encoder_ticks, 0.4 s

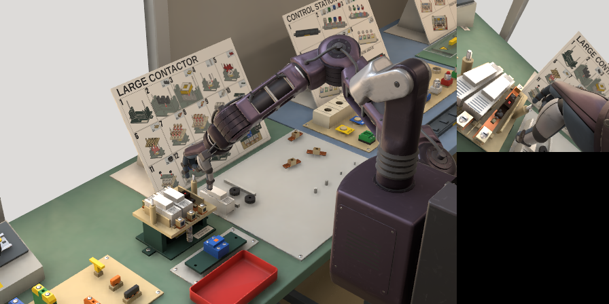R joints 117 22 -120 105 70 -60 91, 539 -23 108, 0 0 -100, 100 0 0, 39, tips 12 4 105, 12 75 106, 6 36 62, -8 34 55, -18 33 50. Torso joints 606. Base. Camera -394 896 979, 58 -63 -52, -74 -67 -1
3377,2303,678,3245,2840,1360,3080,39,12,4,105,12,75,106,6,36,62,-8,34,55,-18,33,50,606,0,0,2048

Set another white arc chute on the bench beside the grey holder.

3389,2176,731,3150,2916,1315,3081,39,12,4,105,12,75,105,6,36,62,-9,33,55,-18,33,50,607,0,0,2048
